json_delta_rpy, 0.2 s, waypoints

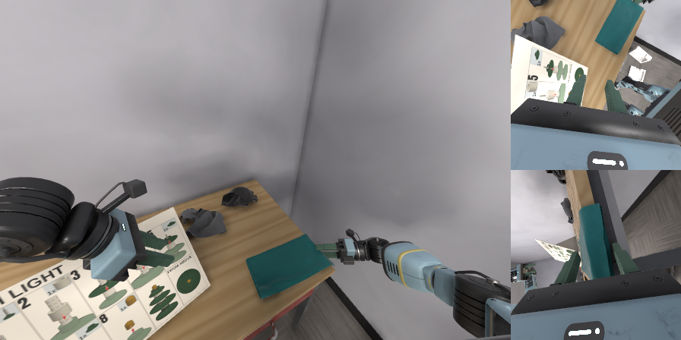R 465 -305 795, 25 93 -29, 8 -31 -95, 60. L 324 163 1114, 27 -40 -88, -82 -57 1, 36. Base. Head -6 34. Camera 112 -9 1452, 82 -8 -57, -10 -100 0

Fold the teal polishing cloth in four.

{"right": {"position": {"x": 0.5, "y": 0.0, "z": 6.2}}, "left": {"position": {"x": 0.1, "y": 0.0, "z": 0.0}}, "base": {"forward": -0.1, "left": 0.1, "turn_left": 0.0}}
